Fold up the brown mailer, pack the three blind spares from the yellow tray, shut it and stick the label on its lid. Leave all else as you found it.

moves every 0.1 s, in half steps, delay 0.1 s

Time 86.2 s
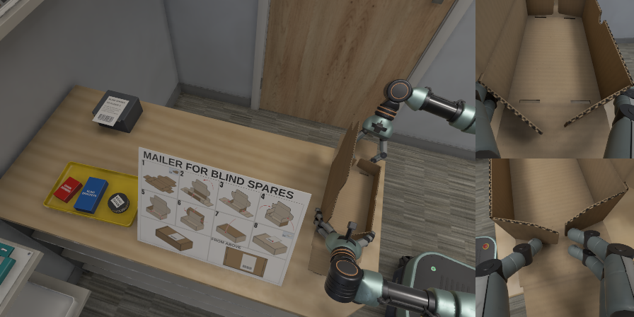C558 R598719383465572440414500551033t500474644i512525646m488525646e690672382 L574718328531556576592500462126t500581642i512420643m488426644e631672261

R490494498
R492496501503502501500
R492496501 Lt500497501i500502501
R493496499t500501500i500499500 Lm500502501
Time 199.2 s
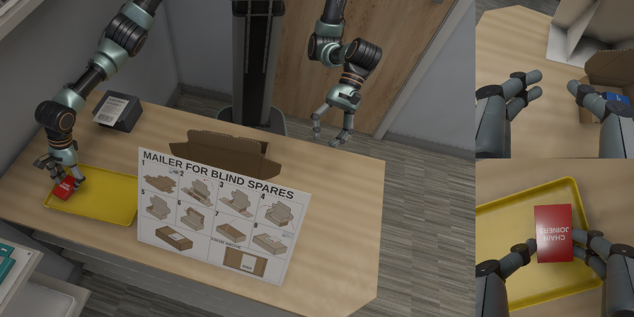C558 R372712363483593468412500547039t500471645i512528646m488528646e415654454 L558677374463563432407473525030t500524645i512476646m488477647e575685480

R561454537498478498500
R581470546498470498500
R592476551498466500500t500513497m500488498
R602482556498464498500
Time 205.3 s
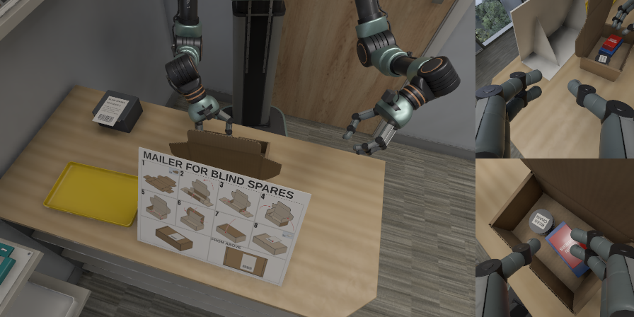C558 R486698387542581459414520453036t500474645i512527646m488527646e457687481 L572663362426555462469521593032t500525645i512476646m488476647e609666455

R508494499509532489500t500506499i500495499m500495499 L513480487485532489500
R508494499509528489500t500501500i500499500m500499500 L513480487487532489500
R506496500507518492500t500505499i500495499m500495499 L509486493492520493500
R502498500t500497501i500500501m500500501
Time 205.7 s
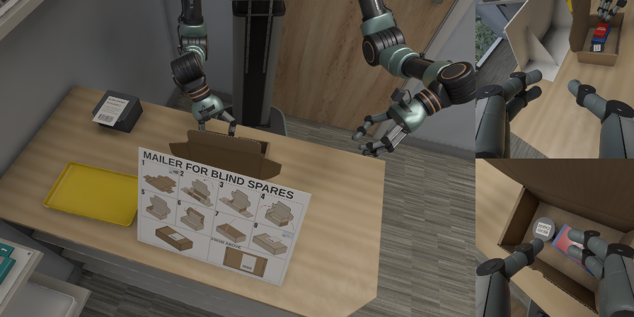C558 R488697386539580455408531475028t500478645i512524646m488523646e462687482 L575659359422557475493533594032t500525645i512476646m488476647e609657446

hold
Rt500497501 L498498504498500500500
Rm500501500 L500498502
L500498502500500500500
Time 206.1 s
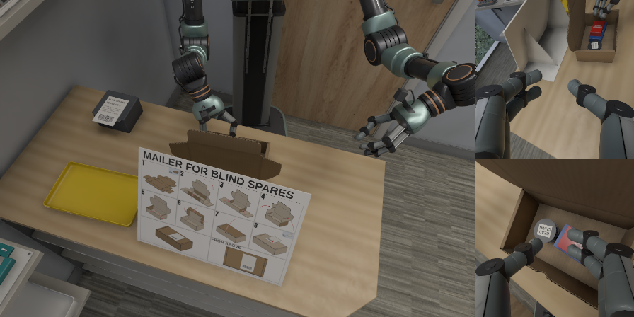C558 R489697386539580455408532478030t500476646i512524647m488523647e463687482 L575659358422558476497534594032t500525645i512476646m488476647e609656445

hold
hold
R498498502
R496500502 L498498504
hold
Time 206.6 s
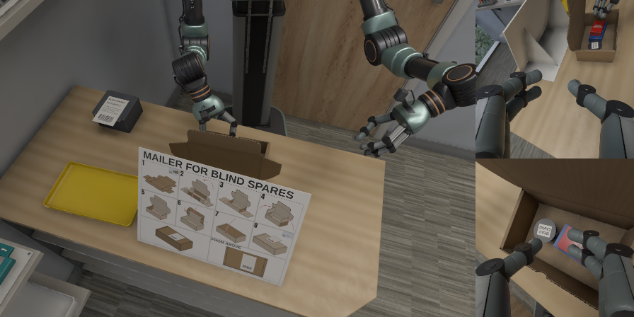C558 R488697386539580455408532478031t500476646i512524647m488524647e463687482 L575659358422558476497534594032t500525645i512476646m488476647e609656445

L498498502
hold
hold
B498500496
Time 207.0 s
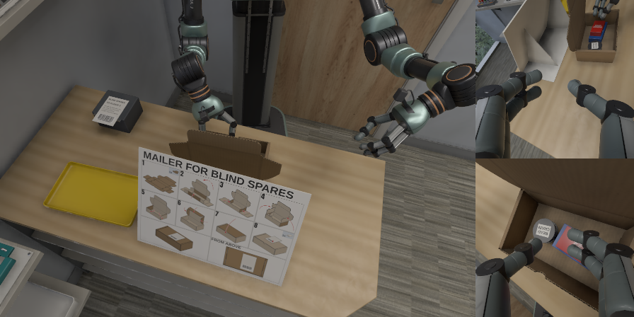C558 R488697386539580455408532478031t500476646i512524647m488524647e462687482 L575659358422558476497534594032t500525645i512476646m488476647e608656445

B494502482
B488504463
B482506448
B479506440
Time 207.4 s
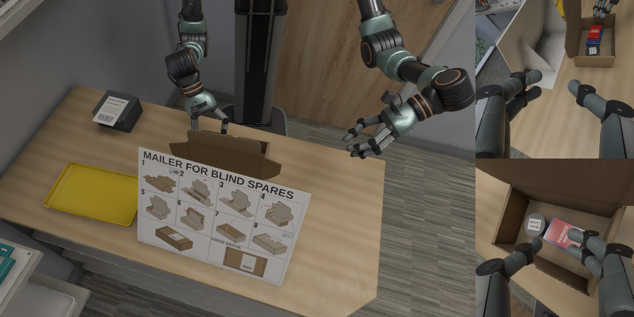C558 R477697394534581452406532487031t500476646i512524647m488524647e460687493 L561659358420558484506534594032t500525645i512476646m488476647e602656441

B479506440
B482506447
B487504461
B494502479
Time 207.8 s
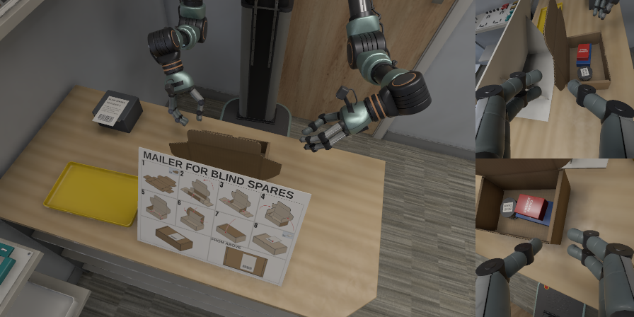C558 R460697411527580447405532501031t500476646i512524647m488524647e459687510 L538658363419558496520534592032t500525645i512476646m488476647e591656438

hold
hold
hold
hold
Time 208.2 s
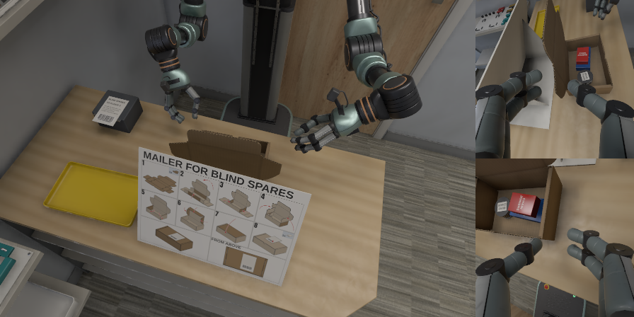C558 R459697411526581447405532503031t500476646i512524647m488524647e459687511 L536659362418558497521534592032t500525645i512476646m488476647e590656437

hold
hold
hold
hold
